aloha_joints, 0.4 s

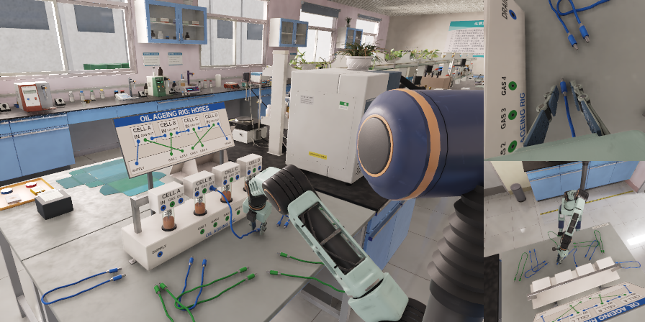R joints -22 51 -38 79 21 33 49, 728 -81 33, 39 -27 -88, -83 -51 -22, 30. Torso joints 272. Base. Camera -209 481 727, 83 -43 -34, -45 -89 2
[-0.390, 0.888, -0.657, 1.384, 0.364, 0.583, 0.856, 0.22, 0.272, 0.000, 0.000, 0.000]

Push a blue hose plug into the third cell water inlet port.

[-0.384, 0.902, -0.651, 1.379, 0.368, 0.573, 0.856, 0.00, 0.272, 0.000, 0.000, 0.000]
